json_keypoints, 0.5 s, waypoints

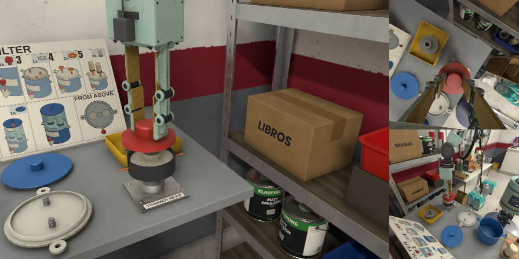R 600 -498 163, 1 1 -100, -92 -39 -1, 51. Camera 46 -275 423, 78 -47 -42, -51 -86 1
{"arm": {"points": [599.2, -499.6, 282.8, 632.8, -484.5, 163.2, 567.6, -511.8, 162.4]}}

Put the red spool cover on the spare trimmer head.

{"arm": {"points": [597.1, -501.9, 253.1, 624.6, -490.2, 133.2, 570.1, -513.1, 133.0]}}
